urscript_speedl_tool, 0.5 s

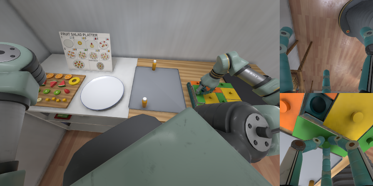R 405 506 371, -1 100 0, -10 0 -100, 9, tips 0 -12 146, 10 6 146, -12 7 146. L -469 316 -35, 0 100 0, 85 0 52, 142, tips 0 82 147, 71 -41 147, -71 -41 147. Base. Head -31 54. Camera 590, 0 81 58, 100 0 0

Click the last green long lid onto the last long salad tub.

speedl(in_tool([-0.001, 0.000, 0.018, 0.00, 0.00, 0.00]), a=5) # right
rq_move(255) # right
set_thumb([0.000, -0.011, 0.005]) # right
set_index([0.010, 0.008, 0.010]) # right
set_middle([-0.012, 0.006, 0.012]) # right
speedl(in_tool([0.000, 0.000, 0.000, 0.00, 0.00, 0.00]), a=5) # left
rq_move(0) # left
set_thumb([0.000, 0.000, 0.000]) # left
set_index([0.000, 0.000, 0.000]) # left
set_middle([0.000, 0.000, 0.000]) # left
set_base([0.000, 0.000, 0.000])
set_head([0.00, 0.00])
